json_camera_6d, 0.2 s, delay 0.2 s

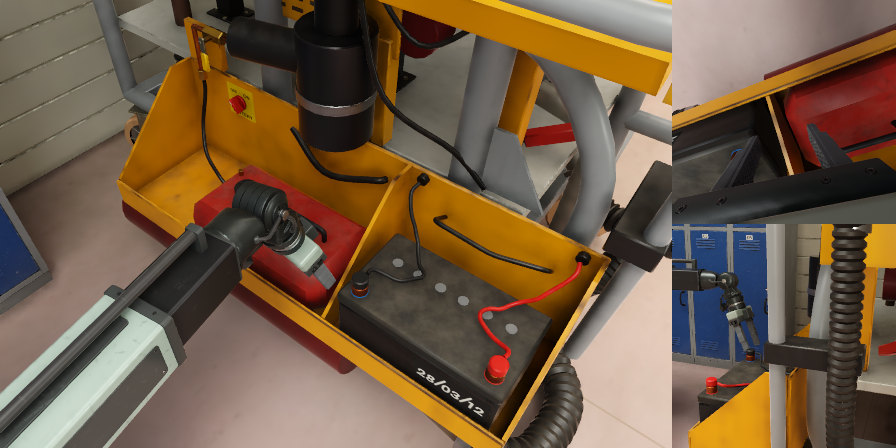R -40 86 1039, 28 43 86, -69 -53 49, 66. Camera 1008, 0 -69 -72
{"arm": {"position": [-0.040, 0.086, 1.039], "rotation": [-0.664, 0.732, -0.153, -0.693, -0.527, 0.492], "gripper": 0.066}}

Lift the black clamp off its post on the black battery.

{"arm": {"position": [0.015, 0.120, 1.014], "rotation": [-0.716, 0.681, -0.158, -0.644, -0.555, 0.526], "gripper": 0.066}}
